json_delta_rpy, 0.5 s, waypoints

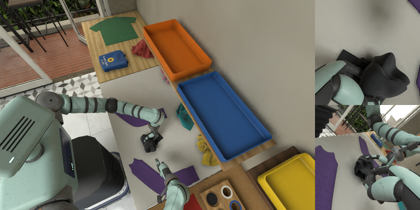R 473 -195 855, 1 18 -98, 5 98 18, 0, tips 28 65 79, 24 92 102, 5 34 54. L 460 -16 822, -79 -15 -59, -61 10 79, 22, tips 13 -23 105, 18 -57 105, 3 -57 105. Base. Camera 403 -276 1696, 21 46 -86, 91 -40 1

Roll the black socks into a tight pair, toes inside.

{"right": {"position": {"x": 0.1, "y": 0.1, "z": 0.0}, "thumb": {"thumb_x": 0.0, "thumb_y": -0.1, "thumb_z": 0.0}, "index": {"index_x": 0.0, "index_y": 0.3, "index_z": -0.4}, "middle": {"middle_x": 0.0, "middle_y": 0.7, "middle_z": -0.2}}, "left": {"position": {"x": 13.9, "y": 2.4, "z": 12.8}, "rotation": {"roll": 0.0, "pitch": 0.1, "yaw": 0.0}, "grip": 0.41, "thumb": {"thumb_x": -0.1, "thumb_y": 7.7, "thumb_z": 0.0}, "index": {"index_x": 0.0, "index_y": -7.0, "index_z": 0.1}, "middle": {"middle_x": 0.0, "middle_y": -6.9, "middle_z": 0.1}}, "base": {"forward": 0.1, "left": 0.0, "turn_left": 0.0}}
